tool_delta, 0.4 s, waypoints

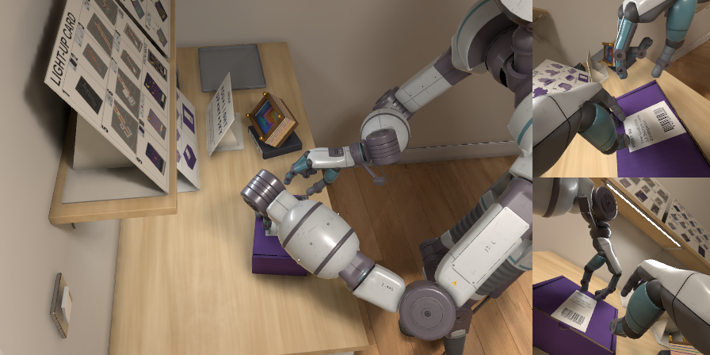R 103 1107 1076, -54 84 -1, -84 -54 0, 35, tips 22 20 153, 22 96 155, 9 54 92. L 6 1162 1002, 0 100 -2, 14 -2 -99, 28, tips 21 -35 153, 31 -86 156, 5 -81 155. Base. Camera 2063, 1 71 71, 100 -1 0

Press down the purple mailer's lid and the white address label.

R418525488505502496502t500498500i500501500m500500500 L518505506500500501498t500500500i499505499m500499500 B500500500
